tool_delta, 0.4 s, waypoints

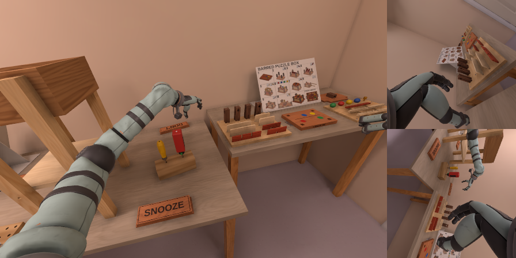R 394 230 276, 36 71 60, -86 0 52, 42, tips 13 12 104, 18 66 105, 3 66 105. L -37 305 633, 3 89 45, -82 28 -50, 64, tips 13 -1 104, 18 -78 105, 3 -77 105. Base. Head 32 21. Camera 1304, -6 53 84, 99 12 0

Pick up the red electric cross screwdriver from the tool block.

R500500500500500500501t500501500i500500500m500500500 L506575488485537540501t500500500i500500500m500500500 B500500500 E500500
